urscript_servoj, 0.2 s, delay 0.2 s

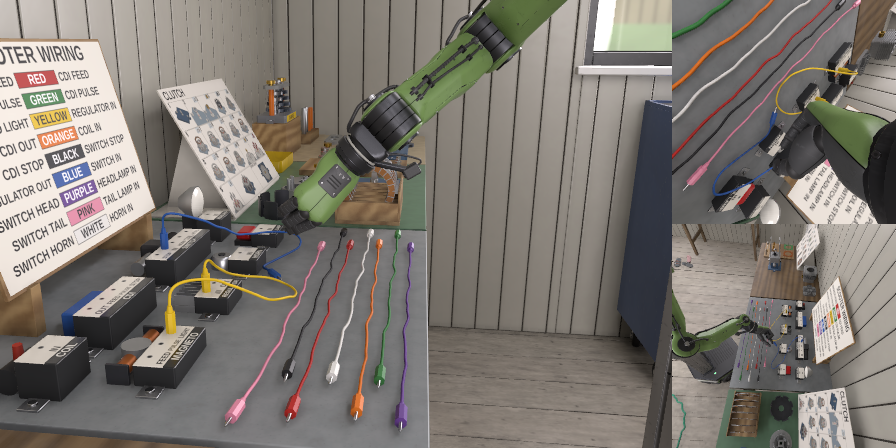R joints -31 56 108 -53 -14, 341 -528 87, 6 -86 -51, 81 34 -48, 11, tips 15 29 124, 15 65 125, 6 44 74, -10 40 66. Torso joints 817. Base. Camera 848 295 358, -56 -78 -28, -81 58 0
servoj([-0.5413, 0.9800, 1.8841, -0.9290, -0.2400])
rq_move(227)
set_thumb([0.015, 0.029, 0.124])
set_index([0.015, 0.065, 0.125])
set_middle([0.006, 0.044, 0.074])
set_ring([-0.010, 0.040, 0.066])
set_torso([0.817])
set_base([0.000, 0.000, 0.0000])

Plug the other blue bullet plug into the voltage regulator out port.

servoj([-0.4639, 0.9220, 1.8351, -0.9032, -0.0145])
set_thumb([0.015, 0.028, 0.124])
set_middle([0.006, 0.044, 0.075])
set_base([0.000, 0.000, 0.0002])
